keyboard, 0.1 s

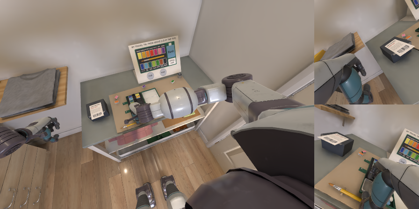R -154 710 372, -14 99 -4, -39 -2 92, 29, tips 24 24 133, 24 92 135, 9 55 83. L -557 621 224, 0 100 -1, 38 -1 -92, 17, tips 24 -32 133, 26 -84 135, 8 -54 93. Camera 733, 0 83 55, 100 0 0

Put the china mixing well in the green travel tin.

R> r3 w1
